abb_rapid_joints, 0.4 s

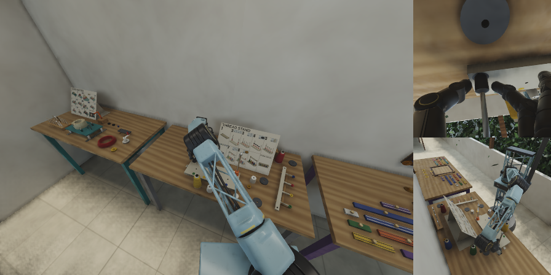R joints -34 70 -35 57 47 97 118, 741 323 29, -57 16 -81, -44 -89 13, 37, tips 0 -32 176, 30 110 168, 0 28 178, -30 112 167. Torso joints 487. Base. Camera 26 207 826, 77 3 -64, 3 -100 0
MoveAbsJ [-33.7,70.3,-34.8,57.3,47.1,96.8,117.6], vmax, fine, tool0;
g_MoveTo 37.3;
Set_thumb [0.0,-32.2,175.7];
Set_index [30.3,110.1,168.4];
Set_middle [0.0,28.4,177.6];
Set_ring [-30.3,111.5,167.0];
Set_torso [486.6];
Set_base [0.0,0.0,0.0];

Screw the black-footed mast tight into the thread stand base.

MoveAbsJ [-34.0,72.4,-34.4,52.1,42.2,99.8,111.4], vmax, fine, tool0;
g_MoveTo 38.5;
Set_thumb [0.0,-32.4,176.0];
Set_index [30.3,124.6,157.1];
Set_middle [0.0,29.6,177.9];
Set_ring [-30.3,123.8,157.0];
Set_base [0.1,0.0,0.0];
